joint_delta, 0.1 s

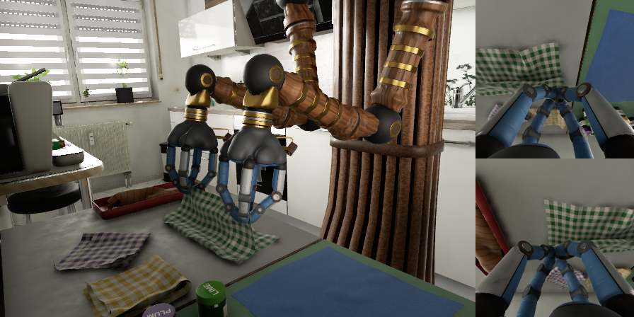R joints -74 20 72 109 -19 -100 -50, 632 -114 844, 22 0 -97, 70 70 16, 6, tips 0 -14 176, 16 -1 174, 0 11 175, -10 1 175. L joints -62 13 55 109 -12 -102 -44, 633 134 843, 23 0 -97, -69 71 -16, 6, tips 0 14 176, 10 2 175, -2 -12 176, -11 0 176. Torso joints 434. Base. Camera 1007 630 1100, -58 -79 -22, -80 60 -5

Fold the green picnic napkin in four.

R466476522505520505519494t500506496i493501496m499491495r510499494 L483474502504520508524494t500494497i491497494m502512493r511500494 B500500500
